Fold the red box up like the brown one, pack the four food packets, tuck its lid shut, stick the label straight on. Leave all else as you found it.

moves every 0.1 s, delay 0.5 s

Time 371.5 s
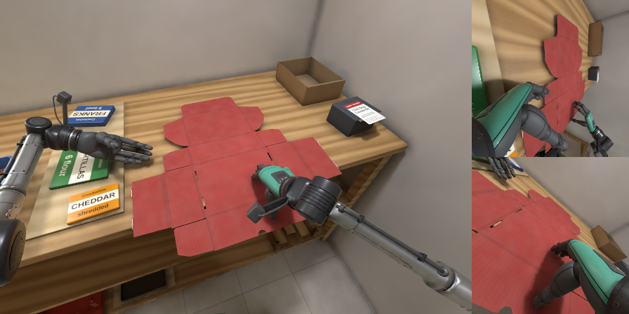C547 R515620326490598519467479592096t515488623i521606624m504606626r487607622l472604602e599588245 L427600352593494463471427438096t515512623i521394624m504394626r487393622l472396602e405578275 E503543

Rt501500500
R500502500503500501500
R500501501
hold
hold
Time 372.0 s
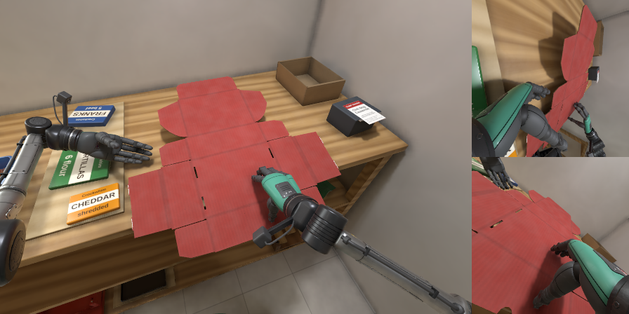C547 R515621326483592537469460586096t515488623i521606624m504606626r487607622l472604602e601589236 L427600352593494463471427438096t515512623i521394624m504394626r487393622l472396602e405578275 E503543

L520500506
Rt500501500 L540500514
L551501521
L548502525499500500500
L545504529498500499500
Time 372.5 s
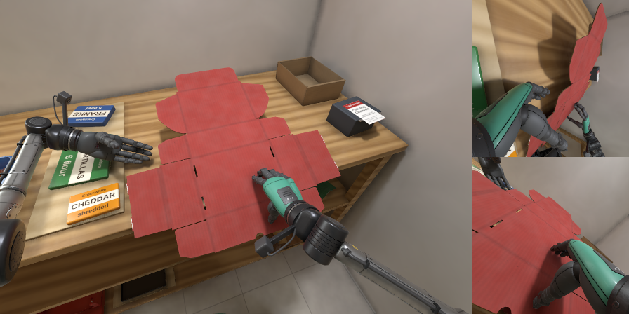C547 R515622326482590540470456584096t515487623i521606624m504606626r487607622l472604602e600589234 L427600352593494463471427438096t515512623i521394624m504394626r487393622l472396602e405578275 E503543

R500500501499500500500t501502501 L540505530497500499500
R500499502494500498500 L526503521
R499499503488500496500
R498498504485500495500t500502500 L501500501
R498499504484500494500t500503500
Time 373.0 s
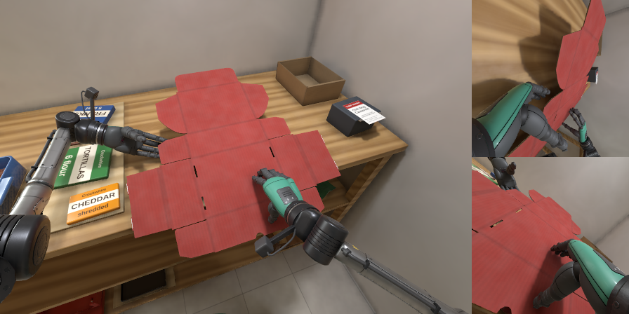C547 R515622326482590540470456585096t515487622i521606624m504606626r487607622l472604602e600590234 L446600361593494463470427439096t515512623i521394624m504394626r487393622l472396602e415578282 E503543

R499500504483500494500t500503500m501500500 L500499500
R499502504483500494500 L501499501
R499504504482500494500t499499500
R499507503481500494500t499498500 L501499501
R499510503480500494500t499498500 L501499501501500500500
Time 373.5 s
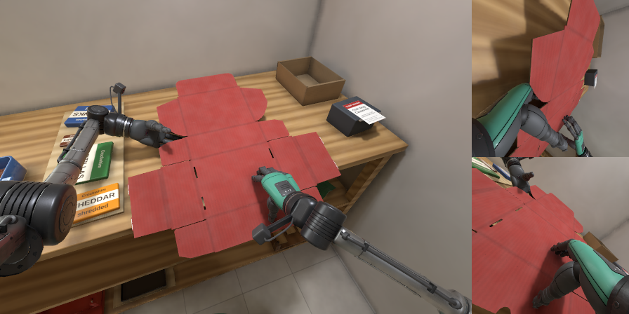C547 R515621326487596526468471590096t516488623i521606624m503606625r487607622l472604602e599588244 L455601368592492463470426441096t515512623i521394624m504394626r487393622l472396602e420573289 E503543

R499513503480500494500t500499500 L501499501i501503501
R500514501485499495500m502501503e489497519
R501514499490499497500m502502503 Li502505502
Li502505502
Rm502503503 Li502506502
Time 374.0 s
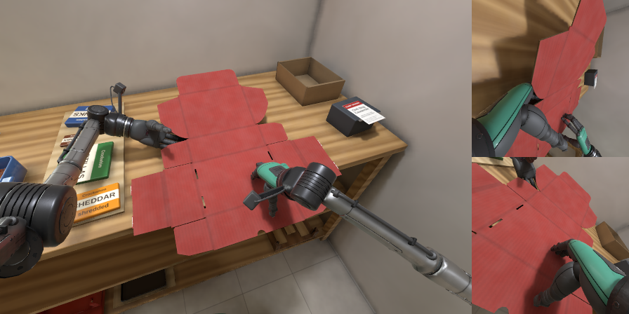C547 R515619328496600502467497594096t515489623i521606624m503606624r487607622l472604602e593588257 L456601368593492463470425441096t515512623i520392623m504394626r487393622l472396602e420574289 E503543

Rm502504503
Li502506502
Rm503504503 Li502506503
hold
Rm503505502 Li502507503
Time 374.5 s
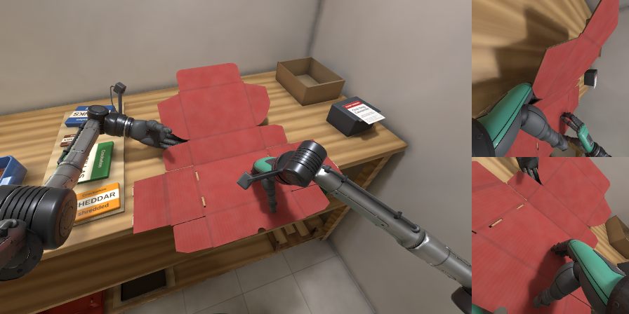C547 R515618329500600493466507594096t515488623i521606624m503605624r487607622l472604602e591586261 L456601367593492463470426440096t515512623i520392623m504393626r487393622l472396602e420574288 E503543

Li501506502
Rm503506502
hold
hold
Rm503507501
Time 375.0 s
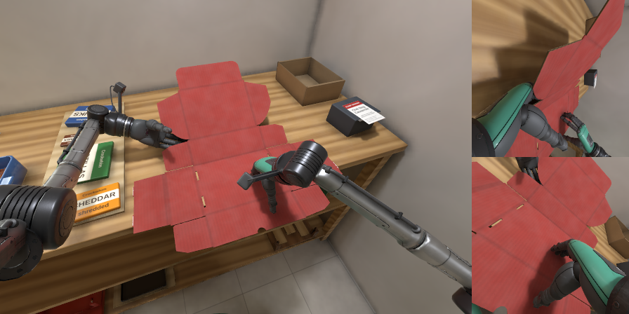C547 R515618329500600493466507594096t515488623i521606624m504605625r487607622l472604602e591586261 L456600368593492463470426440096t515512623i521394624m504393626r487393622l472396602e420574288 E503543

R500518498491500499500 L501499502501501500500
R500518498491501499500 L503494501502502501500
R499518498m503508500 L505490499504502501500
R500518498492501498500 L506488495507502501500
L507488490510503500500
Rm503508500 L507489487513505500500
Rm503508500 L507492486514506500500
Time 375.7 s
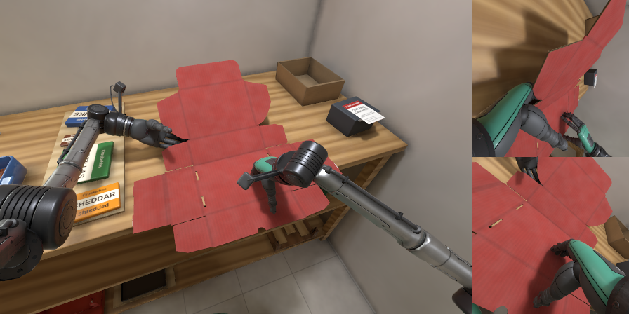C547 R515618329500600493467507594096t515488623i521606624m504605626r487607622l472604602e591587261 L456599367592494462470426439096t515512623i521394624m504393626r487393622l472396602e420575288 E503543

L507494486516507500500
Rm503508500 L507496485516508499500i501504501
L507497485515509499500
R500517499492499499500m503509499 L506498485514510499500
L505499486514511499500i501503501
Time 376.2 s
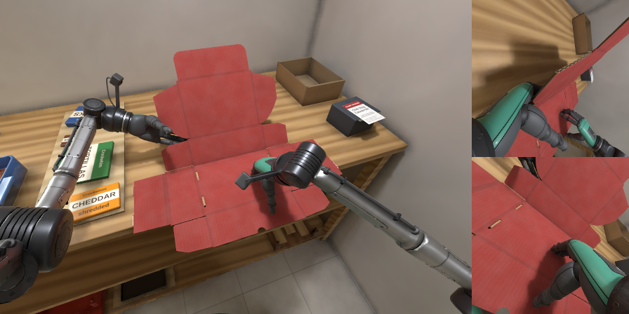C547 R515618329500600493469506595096t515488623i521606624m504606626r487607622l472604602e591587262 L459594361590503456468437429096t515512623i521395624m504393626r487393622l472396602e418582281 E503543

R500518498494499500500 L505501486513513500500i501503501m501501500
R501519498496499500500m503509500 L505501487512514500500i501504501
R501519497497499501500 L505502487512516501500i501506502
R501519497497499501500 L505504488513518502500i501507502m501502500
R500519498498499501500m503509501 L505504489514519504500i501508502
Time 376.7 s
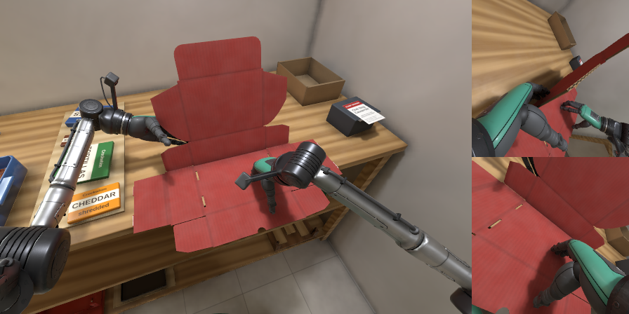C547 R515618329500600493469507595096t515488623i521606624m504606625r487607622l472604602e591587261 L462592353583517447457458420096t515512623i521395624m503393625r487393622l472396602e417586276 E503543

R500519498498499500500 L504506490513519506500
R500519498498500500500 L503506491513518507500i501506502
R500518499497500501500 L503506491513518509500i501507502m500499500e494490507
R500517499497499501500 L504506491513517510500i500507502e490489505
R500515500497499500500m502503501 L505507492512516511500i500504501e490490504
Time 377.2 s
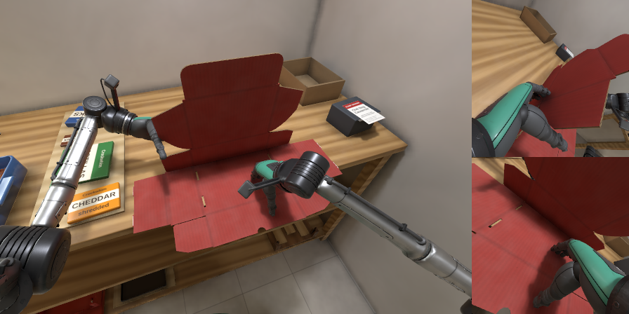C547 R515619328498600499469500595096t515488623i521606624m504607624r487607622l472604602e593587258 L463594346568531434440473425096t515512623i521398625m504394625r487393622l472396602e417586277 E503543

R500513500497500500500t501500500m502499501 L506507492512515511500i499502500e490490503
Rm501497502 L506508491513514511500e490492501
Rm501495502 L506508490513514511500i499499499
Rt502501500m500493502 L506509490513513511500i499494499
Rm500492502 Li500492498m500501500
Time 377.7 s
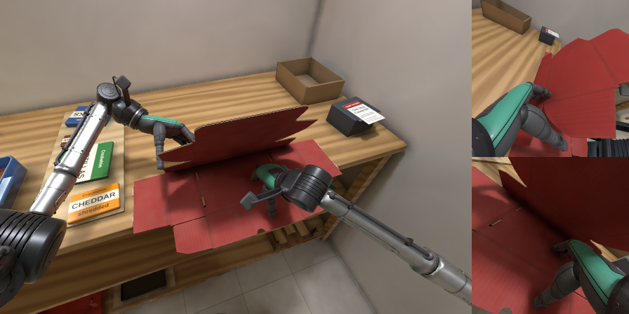C547 R515621328495600507469491595096t514488623i521606624m505616624r487607622l472604602e595588254 L464597339537558428422478442096t515512623i522403627m504393625r487393622l472396602e415580280 E503543

Rm500490503 L499502502496498498500i500493498m500502501
Rt503503501m500488503 L495499509486489490500i500495498
R501512499495500499500t503504501m500486503 L493496513481484486500i500495498
R501512499494500498500t503505501m499484503 L492495515481482485500m500501501
R501512499491500498500t503506502m499483503 L492495515481480486500i500496499m500501501
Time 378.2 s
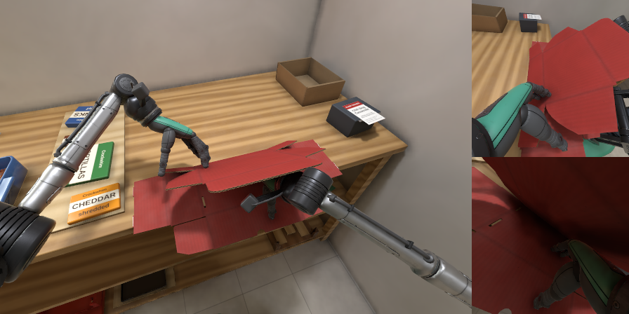C547 R515621328494600508469491595096t514486622i521606624m505615624r487607622l472604602e595588253 L466601336511578438415475453096t515512623i521398626m504393624r487393622l472396602e411578280 E503543

R500512500489500497500t503506502m499481504 L493496516482479487500
R501511500488500497500t502505502m499479504 L494497516482477489500
R501511499487500496500t501503501m499478504 L495498516481477491500
R502511499486501496500t500502500m500478504 L496499517481477494500
R502511499486501496500t499499500m500477504 L497500518482479496500
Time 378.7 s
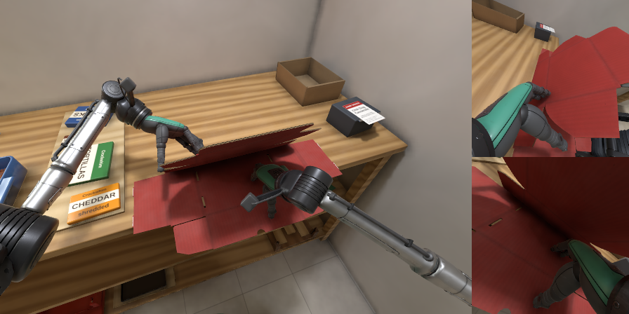C547 R514621328495600506468493595096t516488622i521606624m505615623r487607622l472604602e595588254 L464597341543553427424478439096t515512623i521397625m504394626r487393622l472396602e413580280 E503543

R502512498487500497500t498496499m500476504 L497502518482482498500
R502513496489500497500m500475504 L497504518482484499500m500500499
R503514495m500475504 L497506519481486500500
Rm500474505 L496507519481488500500
Rm500473505 L494508519479490500500
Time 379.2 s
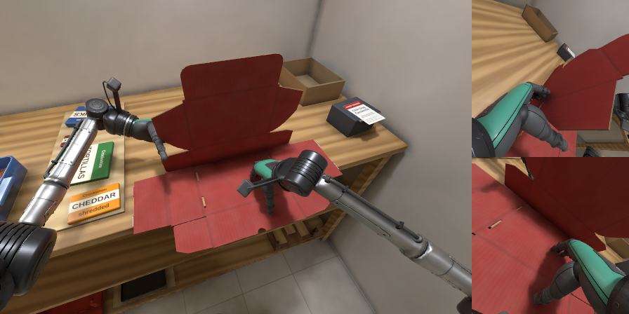C547 R514619329499600496468504595096t517492624i521605624m504612623r487607622l472604602e592587260 L462595349576523439448466422096t515512623i521394624m504394626r487393622l472396602e412584275 E503543

Rm500472505 L495507515482492500500
Rm500472504 L498505508490496500500
Rm500471503 L500502503m500499500
Rm500471503
Rm500470503
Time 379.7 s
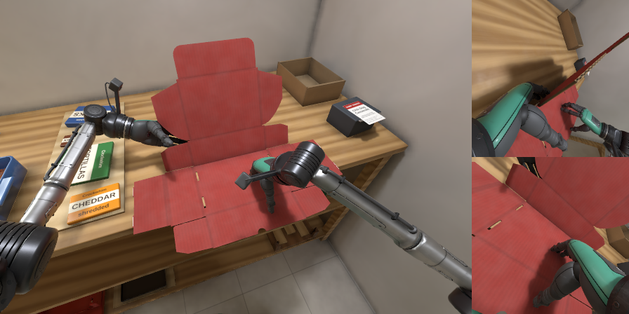C547 R514618329500600493467506594096t515488623i521606624m504611624r487607622l472604602e591587261 L460597358589504454465441427096t515512623i521394624m504394625r487393622l472396602e413582278 E503543

hold
Rm500469503
Rm500468502 L501500501
hold
R503516494491501498500
L501500501
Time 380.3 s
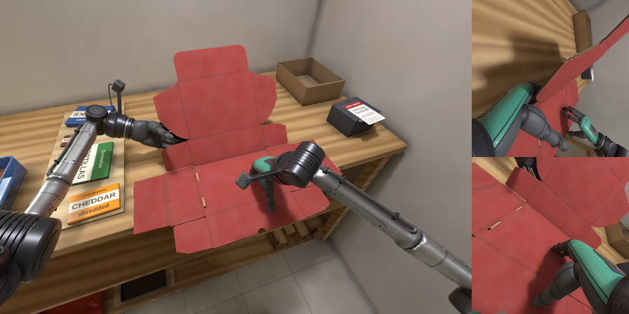C547 R514618329500600493467506594096t515488623i521606624m504610625r487607622l472604602e591587261 L460598361590500457468435432096t515512623i521394624m504393625r487393622l472396602e414581279 E503543

Rm500479502
Rm501484502
Rm501488502
Rm501491503
Rm500493503
Rm500495503
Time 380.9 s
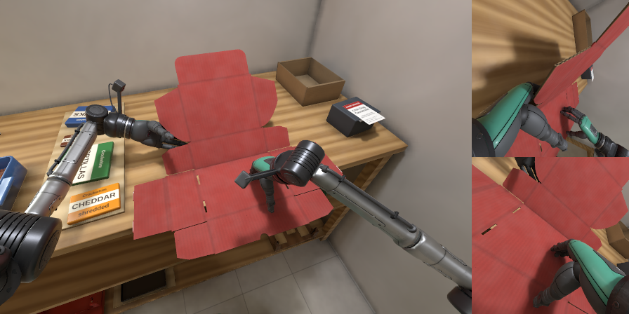C547 R514618329500600493467507594096t515488623i521606624m504596625r487607622l472604602e590587262 L460598361590500457468435432096t515512623i521394624m504393625r487393622l472396602e414581280 E503543

R503517494m500498503
Rm500500503
Rm500502503 L494501500
Rm500504503 L475501495499499500500
Rm501506503 L456501490
Rm500508502 L446501488498500500500
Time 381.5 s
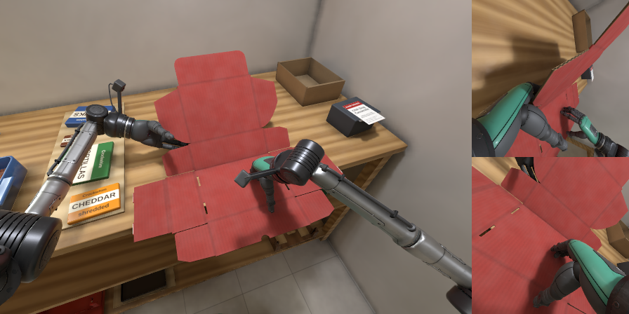C547 R514618329500600492467508594096t515488623i521606624m504595626r487607622l472604602e590587262 L460598361590500457468435432096t515512623i521394624m504393625r487393622l472396602e414581280 E503543

Rm501509502 L446501488500501501500
Rm501511501 L449502491505504504500
Rm501512501 L456505494511508507500
Rm501513500 L472507499517513510500
Rm501515500 L488508503521515511500
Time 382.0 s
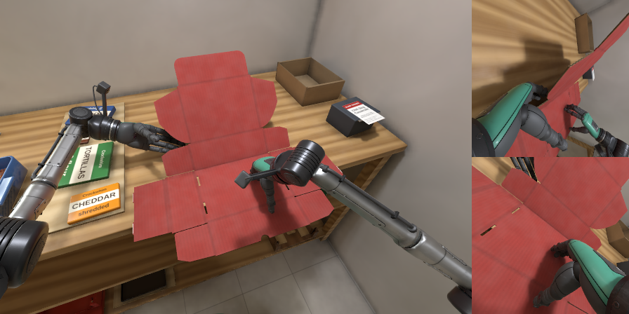C547 R514618329500600492468507594096t515488623i521606624m504597626r487607622l472604602e591587262 L445598357591500458468434432096t515512623i521394624m504393625r487393622l472396602e408580277 E503543

Rm501516499 L498509506523516512500
Rm501517499 L501509506524516513500
Rm501519498 L502509506524516513500
Rm501519498 L503509506523516512500
Rm501520498 L504509506523516512500
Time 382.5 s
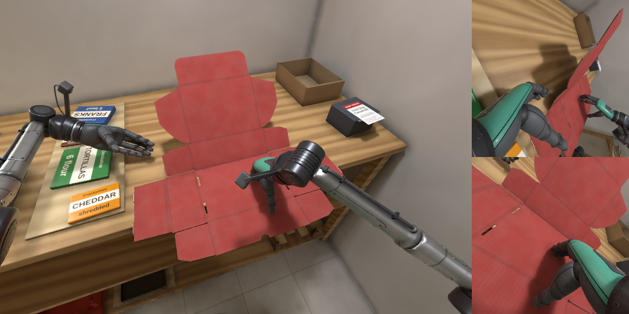C547 R514618329500600492468507594096t515488623i521606624m504599626r487607622l472604602e591587262 L427600353584517449466443425096t515512623i521394624m504393625r487393622l472396602e403573280 E503543

Rm501521497 L504510506523516512500e493503493
Rm501522497 L504510505523516512500
Rm501523496 L503511505523515512500
L504510505523515512500
Rm501523496 L503511504523515512500
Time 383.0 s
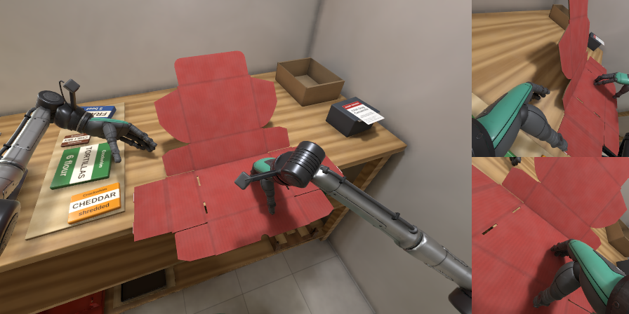C547 R514618328500600492468507594096t515488623i521606624m504601626r487607622l472604602e591587262 L427605355558560444452470418096t515512623i521394624m504393625r487393622l472396602e403571282 E503543

Rm501524496 L504511504523516512500
Rm501524495 L503512504523516512500
L503512503522515512500
Rm501525495 L503512503520513510500
Rm501512498 L502507503512508506500
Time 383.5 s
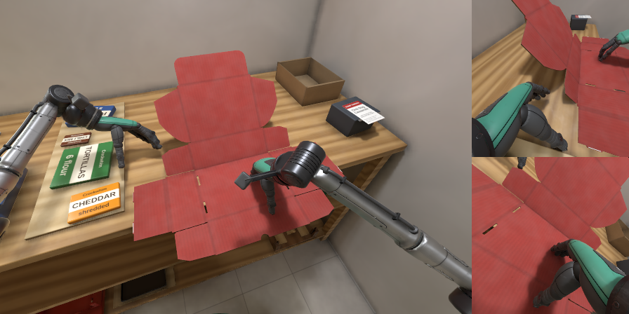C547 R514618328500600492468508594096t515488623i521606624m504602625r487607622l472604602e591587262 L428610356528589464435490425096t515512623i521394624m504393625r487393622l472396602e399574276 E503543

Rm501504500
Rm501500501
Ri500498501m500496503
Rm500493504
Ri500497501m500490505
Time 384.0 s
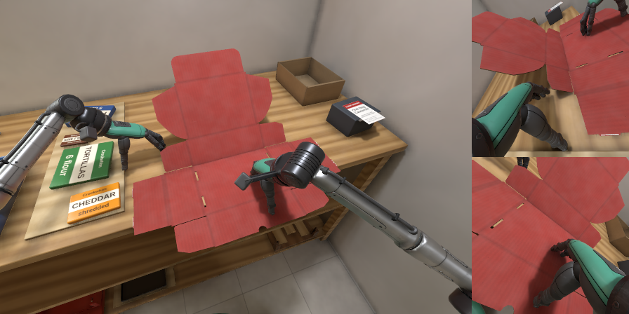C547 R514619328500600492468508594096t515488623i521607624m504623621r487607622l472604602e591587261 L429615358505600493420500440096t515512623i521394624m504393625r487393622l472396602e396577267 E503543

Rm500486505 L500502502
Rm500483506 L499503503
Rm500481506
Rm500478506
Rm500475506 L501501501
Rm500472506
Rm500469506
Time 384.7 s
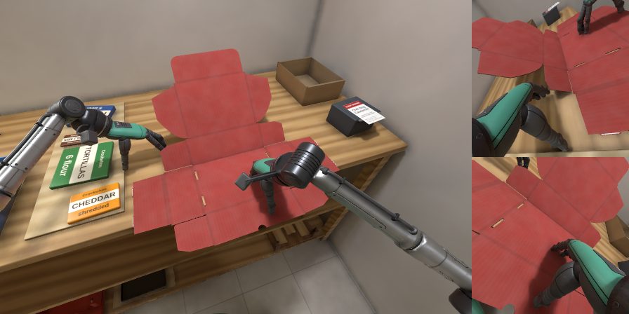C547 R514619328500600492468507594096t515488623i521606624m504623621r488607622l472604602e591587261 L429615358505600493420500440096t515512623i521394624m504393625r487393622l472396602e396577267 E503543

Rm500466505
Rm500464505
Ri500502499m500464504
Rm500465503
Rm500467503
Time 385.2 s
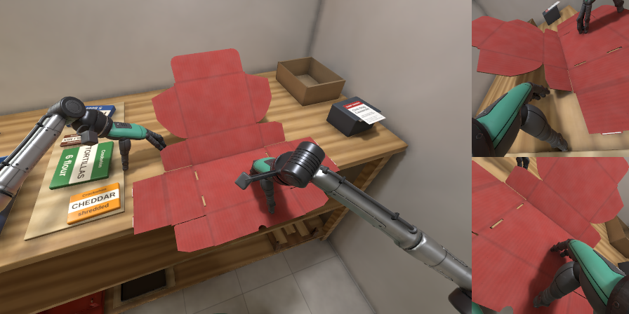C547 R514619329500600492467507594096t515488623i521604625m504621622r488607622l472604602e591587261 L428616358505600493420500440096t515512623i521394624m504393625r487393622l472396602e396577267 E503543

Ri500501500m499469503
hold
Rm500476502
Rm500480502
Rm500483502
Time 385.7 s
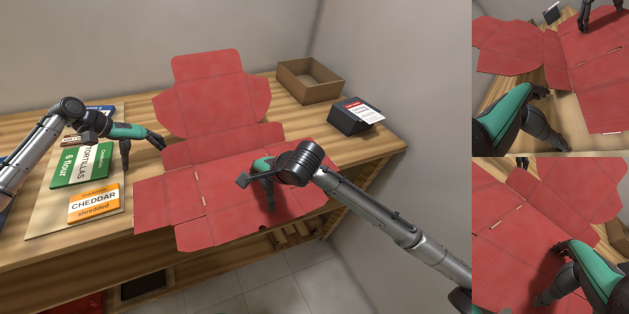C547 R514618329500600493467507594096t515488623i521605624m504608623r488607622l472604602e591587261 L428616358505600493420500440096t515512623i521394624m504393625r487393622l472396602e396577267 E503543

Rm500486503
Rm500488503
Rm500490503
Rm500493503
Rm500495504
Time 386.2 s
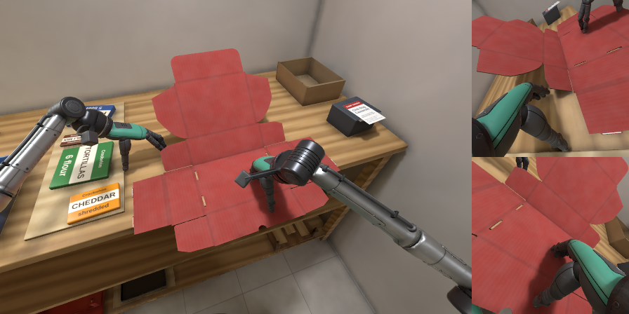C547 R514618329500600492467507594096t515488623i521606624m504595625r488607622l472604602e591587262 L429616358505600493420500440096t515512623i521394624m504393625r487393622l472396602e396577267 E503543

Rm500497504
Rm500499503
Rm501501503
Rm501502502
Rm501504502
Rm500505502
Rm500507501
Rm500508501
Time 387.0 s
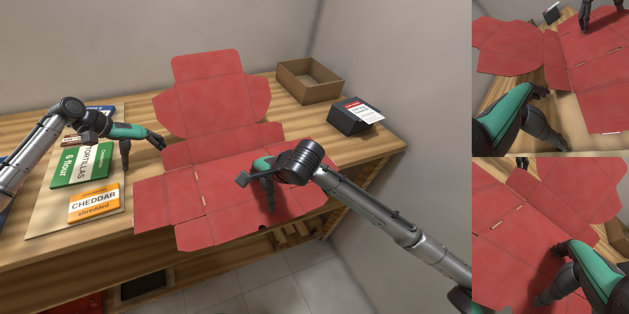C547 R514618329500600493467507594096t515488623i521606624m504598627r488607622l472604602e591587262 L428616358505600493420500440096t515512623i521394624m504393625r487393622l472396602e396577268 E503543

Rm500509501
Rm501510501
Rm501511500
Rm501513500
Rm501514500
Rm501515500
Rm501515499
Rm501516499
Rm501517499
Rm501518498
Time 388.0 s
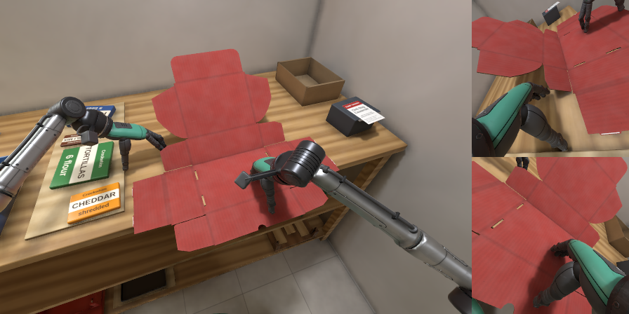C547 R514618328500600492468507594096t515488623i521606624m504601626r488607622l472604602e591587262 L428616358505600493420500440096t515512623i521394624m504393625r487393622l472396602e396577268 E503543

Rm501519498
Rm501520498
Rm501520497
hold
Rm501521497
Rm501521496
hold
Rm501522496
hold
hold
Rm501522496
hold
Rm501523495
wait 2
Rm500510498
Rm500504500
Rm500499502 Li501500500
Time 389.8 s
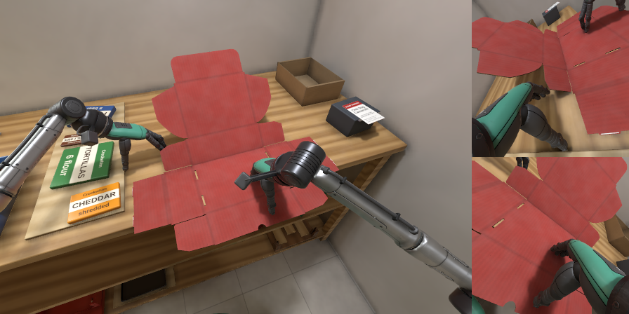C547 R514618328500600492468508595096t515488623i521606624m504603625r488607622l472604602e591587262 L428616358505600493420500440096t515512623i521394624m504393625r487393622l472396602e396577268 E503543

Rm500495503
Rm500491504
Ri500498501m500488505
Rm500485505
Rm500482506 L503502508500499500500
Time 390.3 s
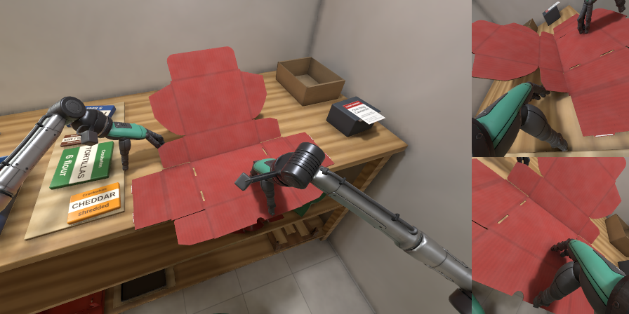C547 R514619328500600492468508594096t515488623i521607624m504624620r488607621l472604602e591587261 L428616358505600493420500440096t515512623i521394624m504393625r487393622l472396602e396577268 E503543

Rm500479506 L505502516500498500500
Rm500478507 L507502521500496501500
Rm500475507 L507502519500496501500
Ri500501500m500471507 L506502500501498501500
Rm500469506 L504502478502500501500
Ri500503499m500467506 L507501464503502502500
Rm500465505 L514500462503503502500
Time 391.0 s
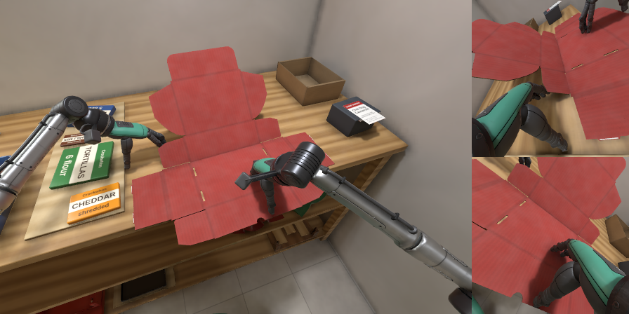C547 R514619329500600492468507594096t515488623i521605625m504622621r488607622l472604602e591587261 L430616361505600493421500439096t515512623i521394624m504393625r487393622l472396602e399577271 E503543

Rm500464505 L522501465503503503500
Rm501466503 L528502470503502503500
Rm501469503 L531501474502502502500
L531500477
L532500485500498500500
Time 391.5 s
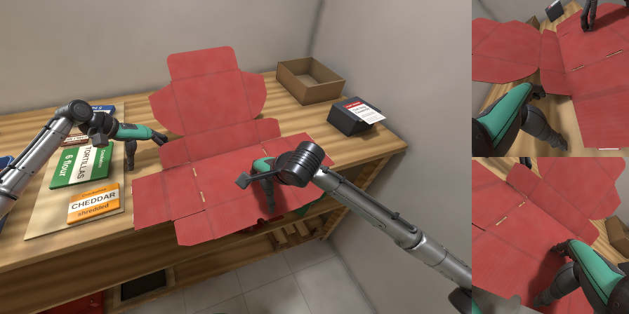C547 R514618329500600493467507594096t515488623i521604625m504616623r488607622l472604602e591587261 L433617355503600497422500438096t515512623i521394624m504393625r487393622l472396602e394579261 E503543

Rm501483502 L534500494500492500500
L534500499500487500500
Rm501495502 L533500499499483500500i501499499
Ri500499500m502503503 L535499500499482500500i502498499
Ri501500500m502509504 L538500502500482501500
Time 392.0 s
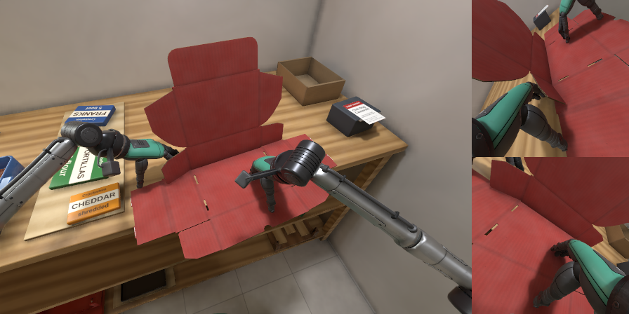C547 R514618329500600493468507594096t515488623i521606624m504596625r488607622l472604602e591587262 L446617341500600500420500440096t515512623i521394624m504393625r487393622l472396602e391581253 E503543

Rm502515504 L541501507500482501500i503496499
Rm503521504 L540501511499484502500i504496499
Ri504497501m503526504 L520501506499496503500i504498500
Rm504530503 L496501496499510503500i505500500
Ri505497501m504533502 L478501491500519503500
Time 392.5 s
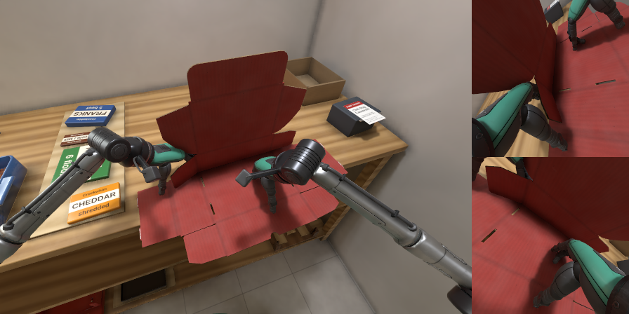C547 R516618329501600491469509595088t515488623i518607623m503576624r488607622l472604602e591587262 L461617340501600500439501421096t515512623i518398625m504393625r487393622l472396602e399587255 E503543

Ri504497502m503537501 L471501493500520503500i505503501
Rm502541499 L468501498500520502500i504504501
Ri502496502m502542498 L468502502500520501500i502505502
Rm502543496 L465495498500517501500i501506502
Rm501544494 L464488489500513500500i499506502
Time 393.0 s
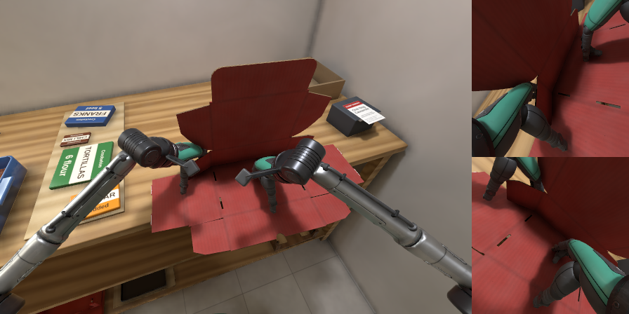C547 R515618328501600490469509595090t515488623i520607623m505578624r488607622l472604602e590587262 L467617341502600500448501415096t515512623i520394623m504393625r487393622l472396602e401588256 E503543

Ri499498500m501544492 L470480480500509500500i499505501
Rm501539491 L480474476500506500500i499504501
Rm500532491 L492468473499503500500i499502500
Ri499500500m500510498 L499466473i499498500
Rm498486506 L502476482i499492498
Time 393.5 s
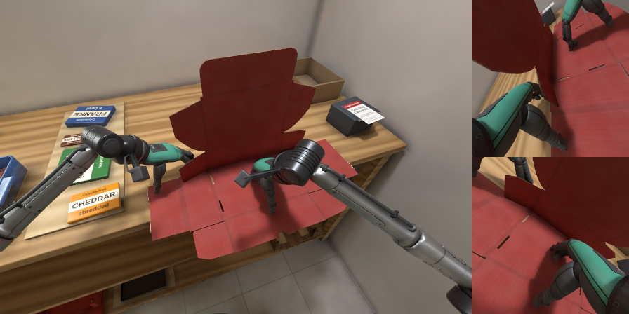C547 R515618328501600490469510594093t515488623i523605625m505587624r488607622l472604602e590587262 L453616339500600500425500433096t515512623i524399625m504393625r487393622l472396602e392581254 E503543

Ri499500500m498479508 L501490494i499492498
Ri499497501m499479507 Li499493498
Ri499496501
Rm500484504
Ri498497500m500483504
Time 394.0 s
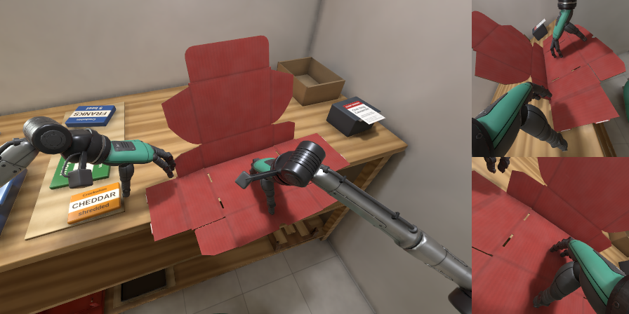C547 R514618328499600491467508594096t515488623i522603625m505631617r488607622l472604602e591587261 L445600325500600501419501441096t515512623i522403626m504393625r487393622l472396602e379567243 E503543

Ri498496501m500481504
Ri498495502m500481505 L500500501
Ri498494502m500480505
Ri498497500m500480505
Ri499499500m500479505 L501500502
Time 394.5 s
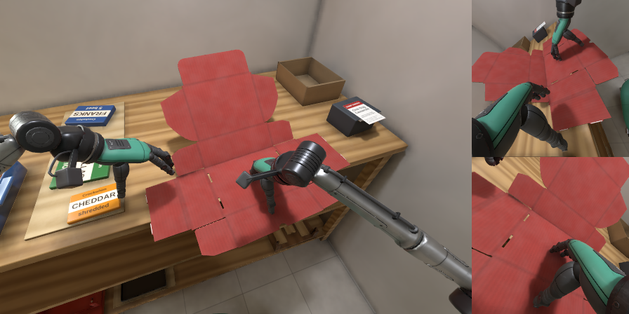C547 R514618328499600492467507594096t515488623i522600625m504615622r488607622l472604602e591587261 L445599324500600500419500441096t515512623i521394624m504393625r487393622l472396602e379567243 E503543

Ri499501499m500479504
Ri499500500m500478504
Rm500477504
Ri500501500m500476505
Rm500475504
